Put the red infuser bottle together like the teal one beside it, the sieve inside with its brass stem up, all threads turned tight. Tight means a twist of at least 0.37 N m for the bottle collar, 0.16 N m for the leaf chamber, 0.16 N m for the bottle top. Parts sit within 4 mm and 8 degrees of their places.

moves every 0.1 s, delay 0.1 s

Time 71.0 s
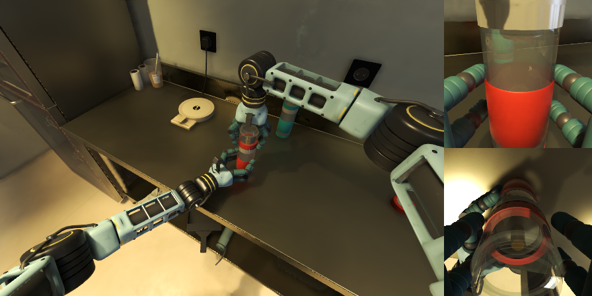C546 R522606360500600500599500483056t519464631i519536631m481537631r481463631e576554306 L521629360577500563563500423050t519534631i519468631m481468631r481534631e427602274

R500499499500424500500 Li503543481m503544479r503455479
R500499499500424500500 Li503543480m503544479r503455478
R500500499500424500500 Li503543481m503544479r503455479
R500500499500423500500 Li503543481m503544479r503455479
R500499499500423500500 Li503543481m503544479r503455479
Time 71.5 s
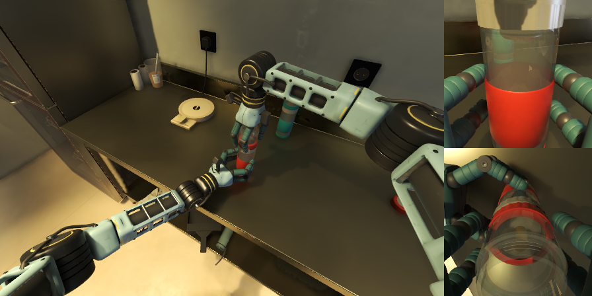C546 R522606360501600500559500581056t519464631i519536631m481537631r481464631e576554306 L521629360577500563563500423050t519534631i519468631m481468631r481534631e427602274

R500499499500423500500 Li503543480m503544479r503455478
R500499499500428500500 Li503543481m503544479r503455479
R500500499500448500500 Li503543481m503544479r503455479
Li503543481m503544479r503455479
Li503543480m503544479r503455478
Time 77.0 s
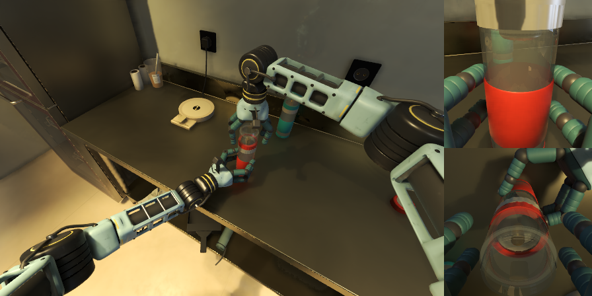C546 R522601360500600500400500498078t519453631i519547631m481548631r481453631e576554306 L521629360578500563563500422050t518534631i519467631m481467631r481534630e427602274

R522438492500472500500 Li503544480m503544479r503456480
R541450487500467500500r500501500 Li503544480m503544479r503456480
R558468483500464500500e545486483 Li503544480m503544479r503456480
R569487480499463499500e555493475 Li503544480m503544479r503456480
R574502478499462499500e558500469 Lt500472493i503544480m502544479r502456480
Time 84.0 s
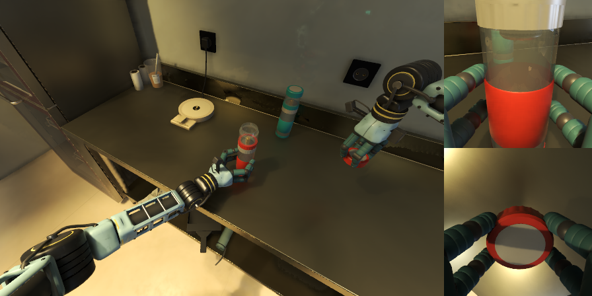C546 R591601342500600500584500554038t520475629i519529631m481532631r481472631e621554270 L520629360577500563563500423050t518534631i519468631m481468630r481534630e427602274

R422475520500455500500 Li501544479m501544478r501456480
R422476520500455501500 Li501544479m501544479r501456480
R421478520500455501500 Li501544479m501544479r501456480
R421479520500455501500 Li501544479m501544478r501456480
R421481520500455500500 Li501544479m501544478r501456480
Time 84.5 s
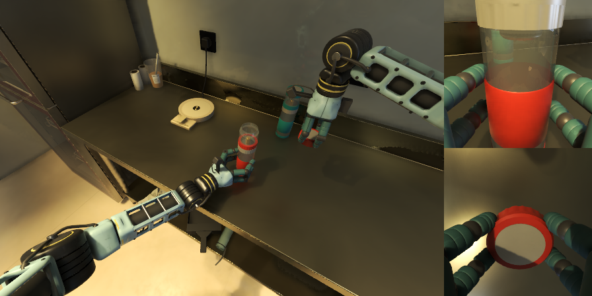C546 R559591351500600500533500594038t520475629i519529631m481532631r481472631e607550290 L520629360577500563563500423050t518534631i519468631m481468630r481534630e427602274

R422482520501456500500 Li501544479m501544479r501456481
R423485519501458500500 Li501544479m501544479r501456481
R433490516501463501500 Li501544479m501544479r501456481
R449497512501472501500 Li501544479m501544479r501456480
R469501508501482501500
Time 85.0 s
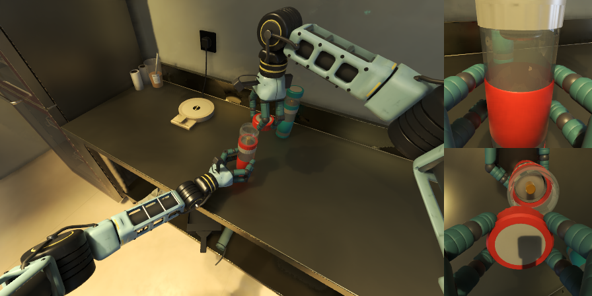C546 R528585359501600499473501596038t520475629i519529631m481532631r481472631e581546304 L521629360577499563563500423050t518534631i519468631m481468630r481534630e428602274

R485502504t499525491i501458479m501456479r501542478
Ri501458479m501456479r501542478
R499500499500499500500i501458479m501456479r501542478
Ri501458479m501456478r501542478
Rt498524491i501458479m501456478r501542478
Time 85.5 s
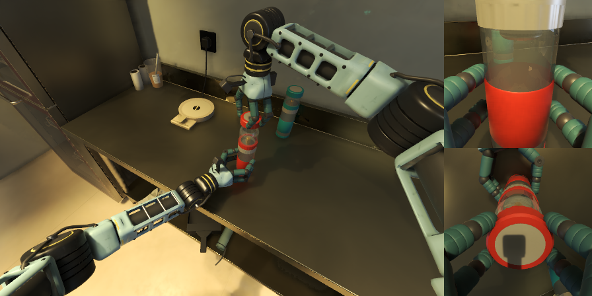C546 R522585360500600500462500593037t520475629i519529631m481532631r481472631e574546306 L521629360577500563563500423050t518534631i519468631m481468630r481534630e427602274

R501500499501500500500i502458479m502456479r501542478
R500503498i502458479m502456479r502542478
R500507497i502458479m502456479r502542478
R499512496i502458479m502456479r502542478
R499515497i502458479m502456479r502542478
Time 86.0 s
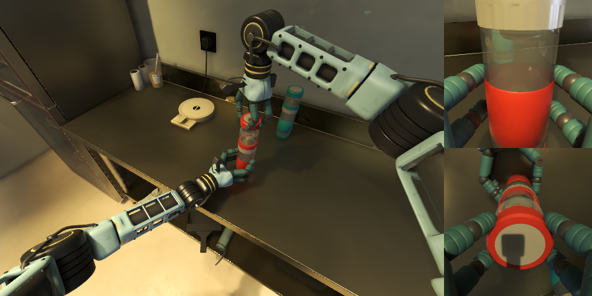C546 R522587360500600500462500593038t520475629i519529631m481531631r481472631e574546306 L521629360577500563563500423050t518534631i519468631m481468630r481534630e427602274

R500513498i502458479m502456479r502542478
R500510498500504500500i502458479m502456479r502542478
R500505499500525500500i502458479m502456479r502542478
R500502499500549500500i502458479m502456479r502542478
R500502499499567500500i502458479m502456479r502542478
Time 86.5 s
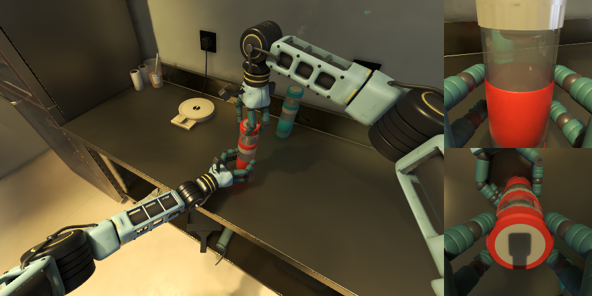C546 R522591360500600501476499597037t519475629i519529631m481532631r481472631e575549306 L521629360578500563563500422050t518534631i519468631m481468630r481534630e428602274

R500502499499575501500i502458480m502456479r502542479
R500502498500577501500i502458480m502456479r502542479
R501502498500578500500i502458479m502456478r502542478
R501502498499578500500i502458479m502456478r502542478
R501502499499578501500i502458479m502456478r502542478
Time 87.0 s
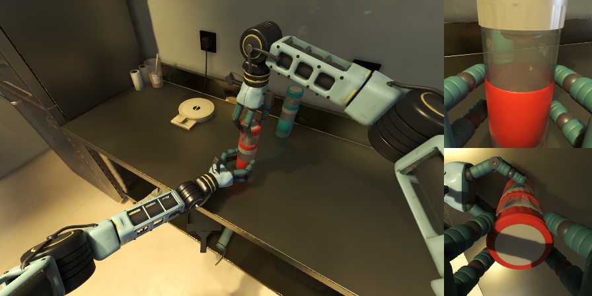C546 R522591360500600501574499568037t519475629i519529631m481532631r481472631e575549306 L521629360578499563563501422050t518534631i519468631m481468630r481534630e428602274

R500502499500577501500i502458480m502456479r502542479
R500502498500577500500i502458480m502456479r502542479
R500502498499577500500i502458479m502456478r502542478
R500502498499578500500i502458479m502456478r502542478e500498499
R500502499499578500500i502458479m502456478r502542478
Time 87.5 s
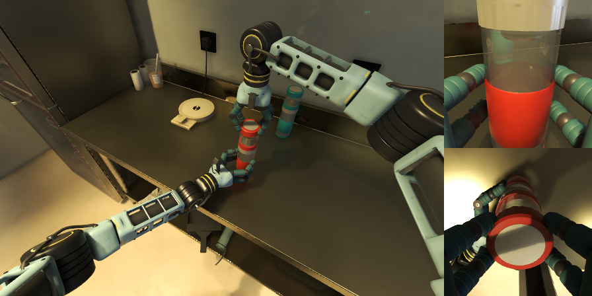C546 R522591360500600501597500474037t519475629i519529631m481531631r481472631e575549306 L521629360578499563563501422050t518535631i519468630m481468630r481534630e427603274

R500502498500578500500i503458480m503456479r502542479
R500502498500577500500i503458480m503456479r503543479
R500502498500577500500i503458479m503456478r503543478
R500502499499577500500i503458479m503456478r503543478
R500502499499578500500i503458479m503456478r503543478
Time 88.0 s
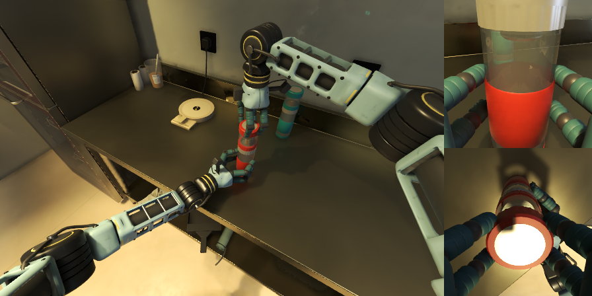C546 R522591360500600501508501400037t519475629i519529631m481531631r481472631e576549306 L520629360578499563563500422050t518534631i519468630m481468630r481534630e428603274

R500501499499578500500i503458479m503456478r503543478
R499501498500578500500i503458479m503456478r503543478
R499501498500577500500t498524492i503459480m503456479r503543478
R499501498500577501500i503459480m503456479r503543478
R500501499499577501500i503459479m503456478r503543478
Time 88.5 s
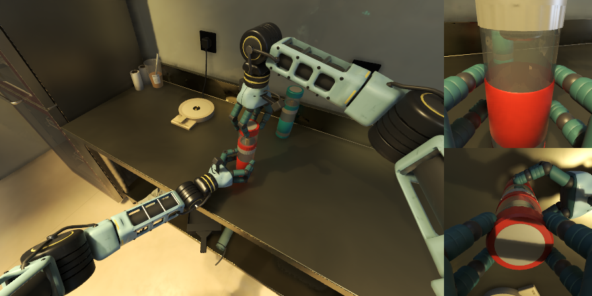C546 R522592360501600501414501450038t519475630i519529631m481531631r481472631e575549306 L520629360578499563563500422050t518534631i519468630m481468630r481534630e427602274

R500501499499574501500i503459480m503456479r503543478
R499501499499553500500i503459480m503456479r503543478
R499501498500529500500i503459480m503456479r503543478
Ri503459480m503456479r503543478
Ri503459480m503456479r503543478
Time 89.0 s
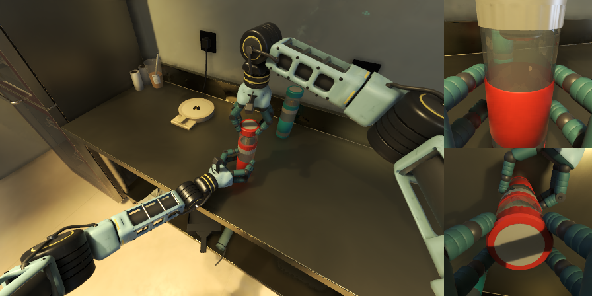C546 R522592360500600501404500526038t519475630i519529630m481531631r481471631e575549306 L520629360578499563563500422050t518534631i519468630m481468630r481534630e428602274

Ri503459480m503456479r503543478
Ri503459480m503456479r503543478
Rt499513497i502477493m502476493r502524493
R500500499499499500500t501500500i500500501m500499500r500499500
Rt500498500i500502500m500502500r500498500
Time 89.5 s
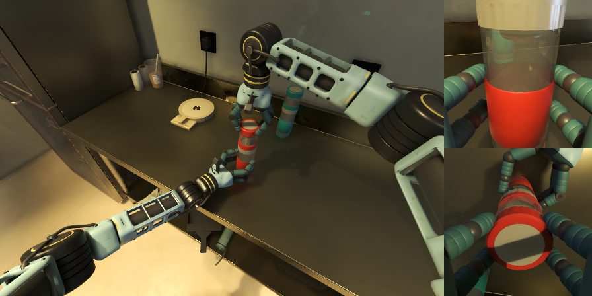C546 R522592360500600501404500527039t519474630i519529631m481532631r481471631e575549306 L521629360578499563563500422050t518534631i519468630m481468630r481534630e428602274

R500500499500498500500t500496500i500504500m500504500r500497500
R500500499500485500500t499493500i500506500m500506500r500495500
R500499499500462500500t499491501i500506500m500506500r500495500
R500498499500441500500t499494501i500503500m500502500
R499498499500429500500m500498500r500498500
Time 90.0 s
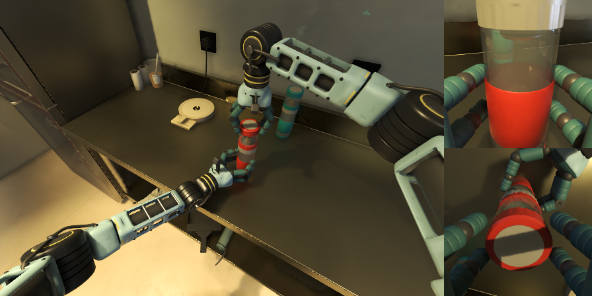C546 R522592360500600500400500502055t519465631i519536631m481538631r481465631e575549306 L521629360578500563563500422050t518534631i519468630m481468630r481534630e428602274

R500499499500425500500
R500500499500424500500m500498500
R500500499500423500500
R500500499500423500500
R500499499501423500500
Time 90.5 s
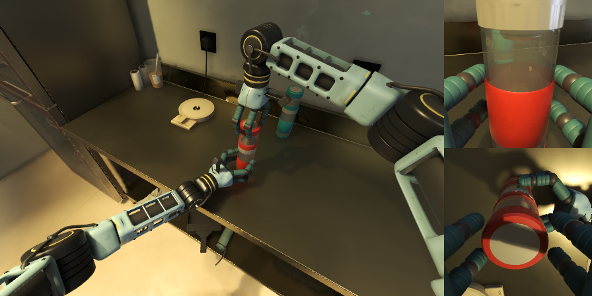C546 R522592360500600500452500412056t518463631i519536631m481536631r481463631e575549306 L521629360577500563563500422050t518534631i519468630m481468630r481534630e428602274

R500499499501424500500r500501500
R500499499501424500500
R500500499500424500500
R500500499500423500500
R500500499500423500500
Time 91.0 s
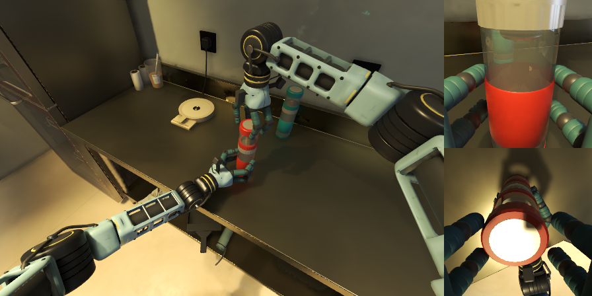C546 R522591360500600500557500418056t518463631i519536631m481536631r481464631e575549306 L521629360577500563563500423050t518534631i519468630m481468630r481534630e428602274

R500499499501423500500
R500499499501424500500
R500499499501424500500
R500500499500424500500
R500500499500423500500
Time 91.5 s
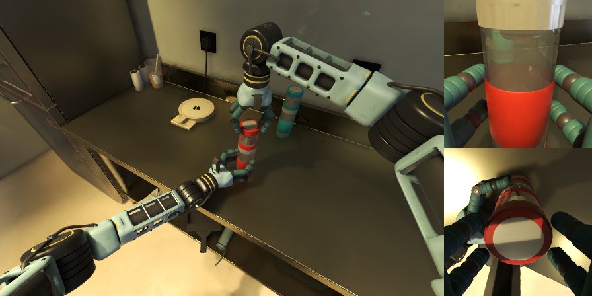C546 R522591360500600500599500516056t518463631i519536631m481536631r481464631e575549306 L521629360577500563563500423050t518534631i519468630m481468630r481534630e428602274

R500500499500423500500
R500499499500423500500
R500499499500424500500
R500499499500424500500
R500500499500424500500
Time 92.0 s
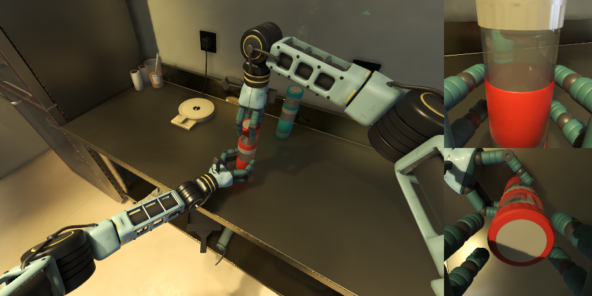C546 R522591360500600500529500596056t518463631i519536631m481536631r481464631e575549306 L521629360577500563563500423050t518534631i519468630m481468630r481534630e428602274

R500500499500437500500
R500500499500460500500
hold
hold
hold
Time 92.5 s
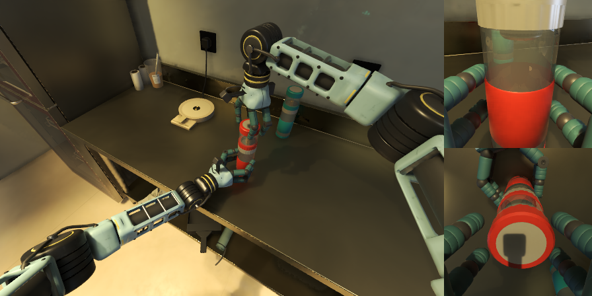C546 R522592360500600500463500593056t518463631i519536631m481536631r481464631e575549306 L521629360577500563563500423050t518534631i519468630m481468630r481534630e428602274

hold
hold
hold
hold
R501500498
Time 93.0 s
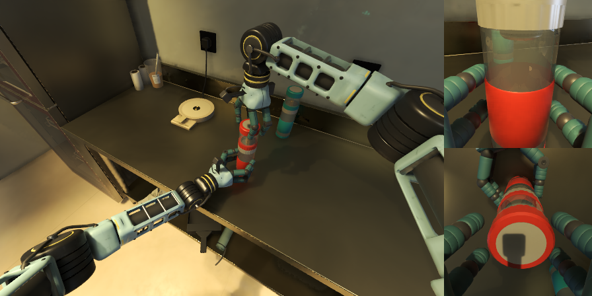C546 R522592360500600500462500593056t518463631i519536631m481536631r481464631e575549306 L521629360577500563563500423050t518534631i519468630m481468630r481534630e428602274

hold
hold
hold
hold
R500499499t500505500i500495500r500505500
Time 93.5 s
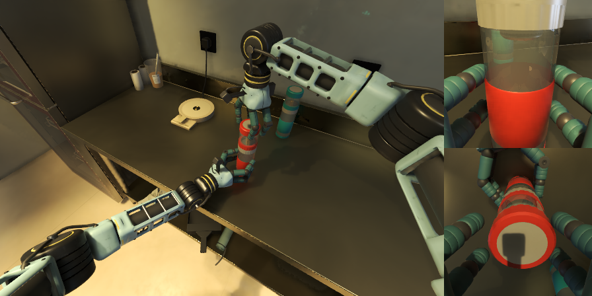C546 R522592360500600500462500593056t518463631i519536631m481537631r481464631e576549306 L521629360578500563563500422050t518534631i519468630m481468630r481534630e428602274

R500499499500501500500
R500499499501502500500t500505500i500495500r500505500
Rt500505500i500501500r500505500
R500500499500502500500t500505500i500501500r500505500
R500500499500506500500t500505500r500505500
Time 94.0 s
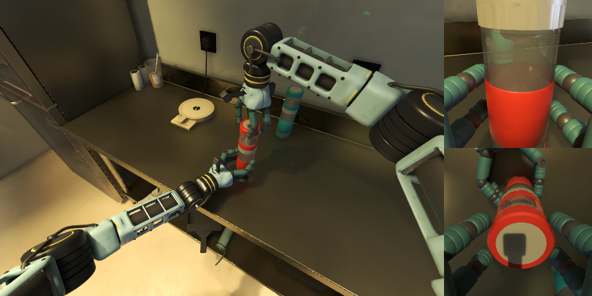C546 R522592360500600500464500593048t518469631i519534631m481536631r481469631e576549306 L521629360578500563563500422050t518534631i519468630m481468630r481534630e428602274

R500500499500526500500t500505500r500505500
R500500499500549500500t500501500i500498500m500498500r500501500
R500500499500567500500t500511497i500480496m500480497r500517495 Lt501471492i499543479r499456481
R500500499500574500500t500522492i500463488m500463489r500533486
R500500499500576500500t500529487i500454480m500455481r500542478
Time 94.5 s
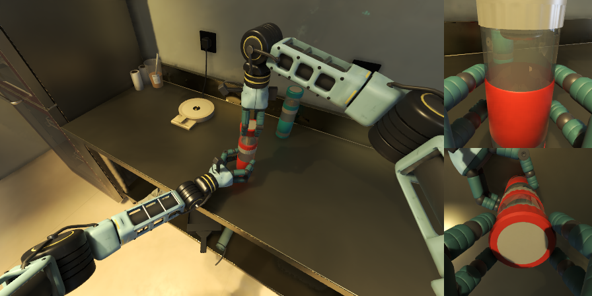C546 R522592360500600500519500598042t519474631i519533631m481534631r481474631e576549306 L521629360578500563563500422050t519534631i519468630m481468630r481534630e428602274

R500499499500576500500i500456480
R500499498500576500500r500541478
R500499498500576500500
R500499498500577500500
R501499499500577500500
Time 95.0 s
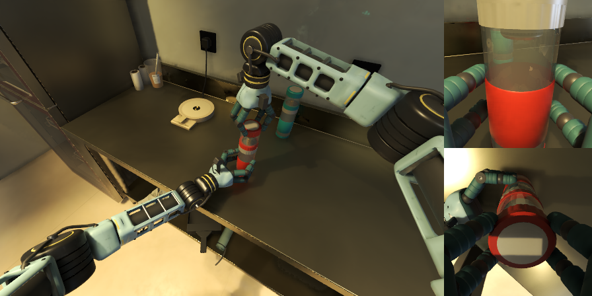C546 R522592360500600500596500527040t519476630i519532631m481533631r481475631e575549306 L521629359578500563563501422050t519535631i519468630m481468630r481534630e428602274

R501500499500577500500
R501500498500576500500
R500500498500576500500
R500499498500576500500
R500500498499577500500e497497501
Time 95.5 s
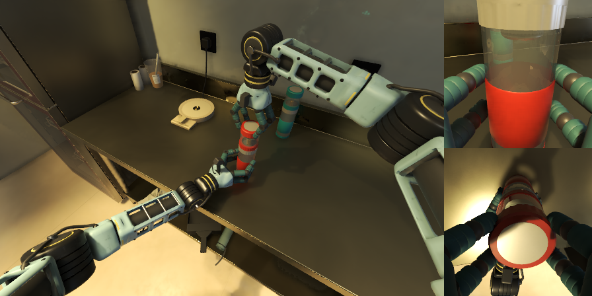C546 R522592360500600501574501433040t519476630i519532631m481533631r481475631e576550306 L521629359578499563563502422050t519535631i519468630m481468630r481534630e428603274

R501500498499577500500
R501499498499576500500
R501499498499576499500
R500499498499576500500
R499499497499576500500
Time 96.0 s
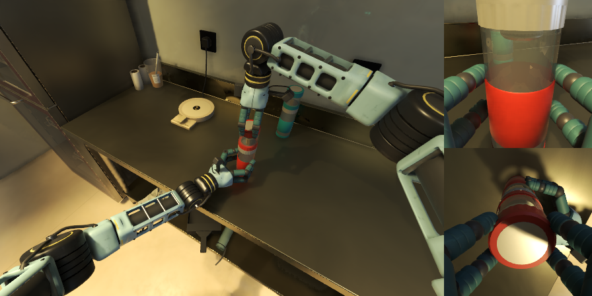C546 R522592360500600501462501407040t519476630i519532631m481533631r481475631e576549306 L521629359578499563563501422050t519535631i519468630m481468630r481534630e427602273

R499499497499576500500
R500499497499577500500
R500499498499577500500
R500499498500572500500
R499499498500551500500
